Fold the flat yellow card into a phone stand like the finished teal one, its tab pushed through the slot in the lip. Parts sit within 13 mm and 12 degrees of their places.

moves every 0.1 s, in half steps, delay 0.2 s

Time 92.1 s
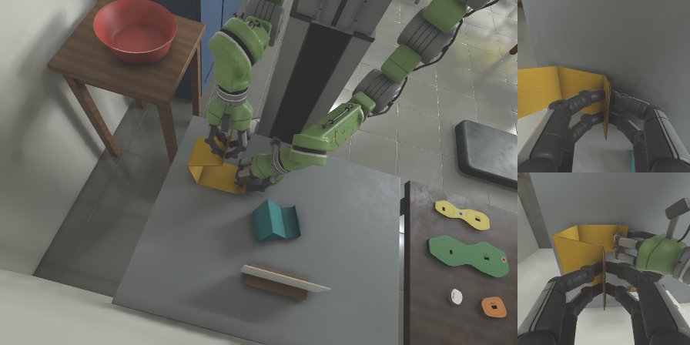C564 R507653335501597477598495480000t518494642i518507643m482505644r482494645e524627416 L520690333451587506585549481000t518508642i518496641m482496641r482508642e605642383

R510508499
R504502501
hold
hold
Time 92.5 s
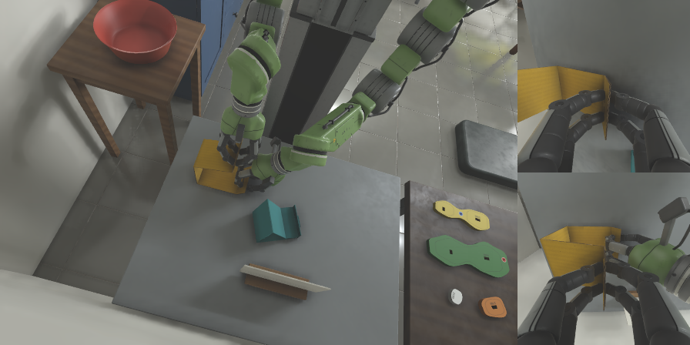C564 R512658334498598478598497480000t518495642i518507643m482505644r482494645e525629417 L520690333451587506585549481000t518508642i518496640m482496641r482508642e605642383

R503502501 Lt500491496i500512494m500516491r500484492
R504506501 L501498502t500497498i500504498m500506497r500494497
R506506500 Lt500501500i500499500m500499500r500501500
R508506499 L501496502t500501500i500499500m500499500r500501500
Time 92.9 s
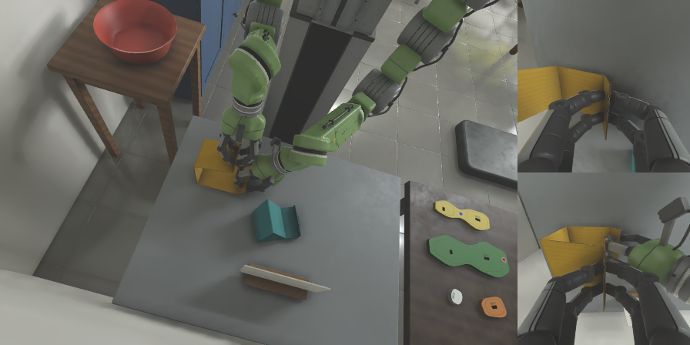C564 R513658334499598478598497480000t518495642i518507643m482505644r482494645e525629417 L520690333451587506585549481000t518509642i518496641m482495641r482508642e605642383

R508506499499500503500 Lt500501500i500498500m500499500r500501500
R508506499 L501496502t500502500i500498500m500498500r500502500
R506506500t500512494i500480489m500469477 Lt500504500i500496500m500496500r500504500
R504506501 L503496501r500503500
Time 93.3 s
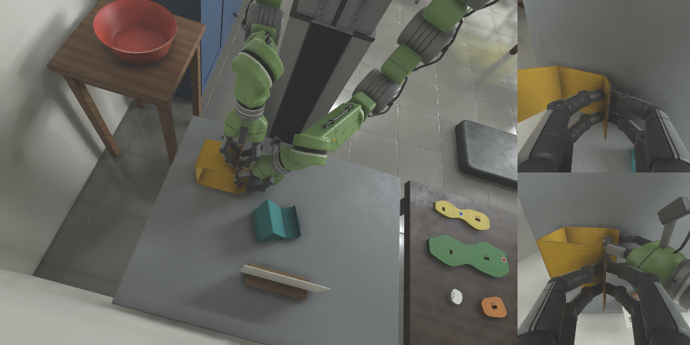C564 R514660334497598478598498480000t518495642i518507643m482505644r482494645e526630417 L520690333451587506585549481002t518511643i518493641m482493642r482510643e605642383

Lm500498500
R502500499500500500500 L500496500
Lt500499500
Ri500479488 Lt500499500
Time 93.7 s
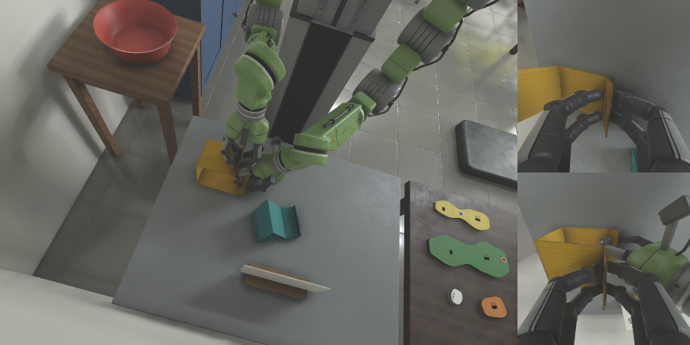C564 R514661334497598478598498480000t518495642i518508644m482505644r482494645e526630417 L520690333451587506585549481008t518515643i518490641m482490642r482513643e605642383

hold
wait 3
Lt500499499
R501502502
hold
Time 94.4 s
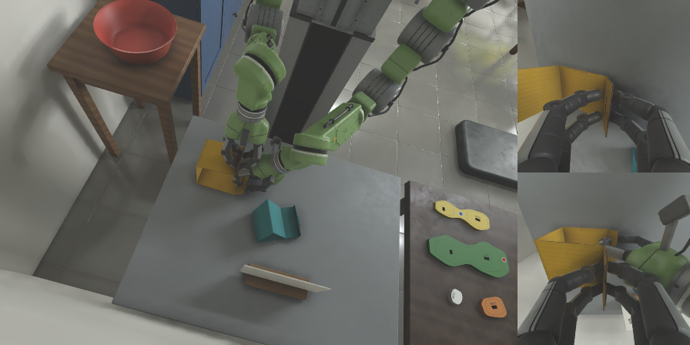C564 R514661333497598478598498480000t518495642i518508644m482505644r482494645e526630417 L520689333451587506585549481008t518514643i518490641m482490642r482513643e605642383

Rt500511495i500478487m500468477r500527484
L501498502
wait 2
L504494501
L512488498
